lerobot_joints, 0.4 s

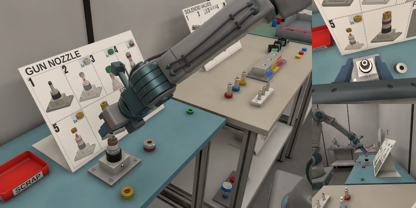R joints 11 12 37 120 -65 36 -88, 562 107 137, 61 -20 -77, -32 -95 -1, 47. Torso joints 433. Camera 206 574 547, 39 -77 -51, -89 -45 0
{"j1.pos": 10.9, "j2.pos": 11.7, "j3.pos": 37.0, "j4.pos": 119.8, "j5.pos": -64.6, "j6.pos": 36.1, "j7.pos": -87.8, "grip.pos": 43, "t1.pos": 432.6}

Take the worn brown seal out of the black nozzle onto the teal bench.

{"j1.pos": 9.4, "j2.pos": 14.5, "j3.pos": 35.1, "j4.pos": 121.0, "j5.pos": -70.8, "j6.pos": 35.0, "j7.pos": -81.9, "grip.pos": 35, "t1.pos": 432.6}
